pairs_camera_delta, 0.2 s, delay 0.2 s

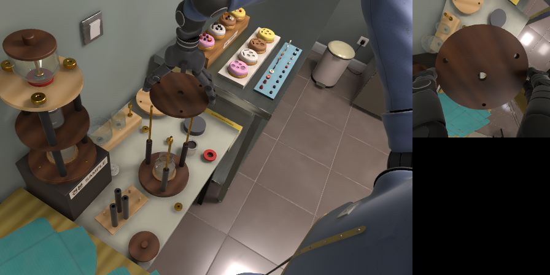R -82 -137 965, -17 60 78, 98 14 11, 152, tips 0 -101 171, 15 103 171, -15 103 171. Camera 1816, 18 -61 -77

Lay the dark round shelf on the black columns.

position x=-19 y=+53 z=-17 rotation rx=-1.1 ry=+1.7 rz=+2.9 thumb thumb_x=+0 thumb_y=+19 thumb_z=+8 index index_x=+0 index_y=-15 index_z=+7 middle middle_x=+0 middle_y=-15 middle_z=+7
